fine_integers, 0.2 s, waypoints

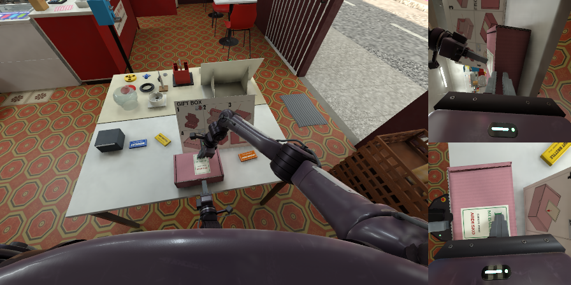R 529 72 95, -5 42 -91, 99 16 2, 0. L 386 45 73, 95 16 -27, -27 -4 -96, 13. Base. Head 0 55. Camera 126 0 795, 57 0 -82, 0 -100 0
52869,7186,9541,-17997,-21315,-4180,0,38632,4512,7350,-14900,12689,-9547,1300,0,0,0,-14,9603

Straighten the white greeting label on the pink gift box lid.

52882,7145,9353,-18016,-21315,-4157,110,39534,4603,6227,-15199,12920,-9382,1300,-4,-9,0,-28,9602
